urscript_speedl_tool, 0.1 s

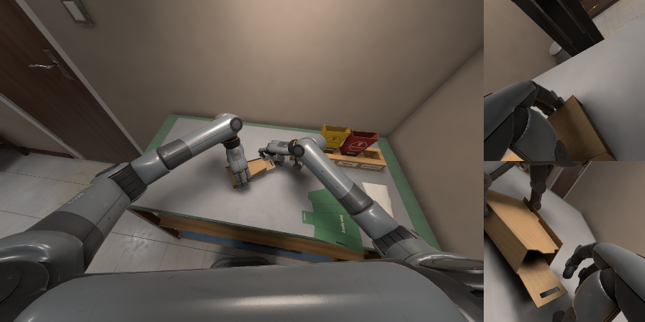R 130 602 445, -14 98 10, -82 -18 55, 28, tips 17 16 108, 27 77 109, 6 43 75, -13 40 67. L -16 585 358, 12 99 9, -34 -5 94, 85, tips 17 4 124, 28 -100 125, 6 -94 125, -17 -91 121. Base. Camera 631, 0 81 59, 100 0 0

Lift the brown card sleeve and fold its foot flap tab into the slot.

speedl(in_tool([0.039, 0.025, 0.000, 0.00, 0.00, 0.00]), a=5) # right
rq_move(181) # right
set_thumb([0.000, 0.000, 0.000]) # right
set_index([0.000, 0.000, 0.000]) # right
set_middle([0.000, 0.000, 0.000]) # right
set_ring([0.000, 0.000, 0.000]) # right
speedl(in_tool([0.000, 0.000, 0.000, 0.00, 0.00, 0.00]), a=5) # left
rq_move(69) # left
set_thumb([0.000, 0.000, 0.000]) # left
set_index([0.000, 0.000, 0.000]) # left
set_middle([0.000, 0.000, 0.000]) # left
set_ring([0.000, 0.000, 0.000]) # left
set_base([0.000, 0.000, 0.00])
